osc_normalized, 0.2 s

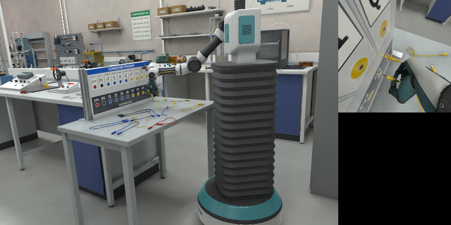R 574 -449 865, 55 4 -83, -59 -69 -42, 1, tips 19 35 106, 19 56 107, 7 45 63, -10 43 56, -22 42 51. Base. Camera 568 1719 1256, -7 -97 -25, -99 8 -6

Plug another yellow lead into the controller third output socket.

[0.018, -0.014, -0.011, 0.000, 0.000, 0.000, 1.00, 0.000, 0.000, 0.000, 0.000, 0.000, 0.000, 0.000, 0.000, 0.000, 0.000, 0.000, 0.000, 0.000, 0.000, 0.000, 0.000, 0.000, 0.000]
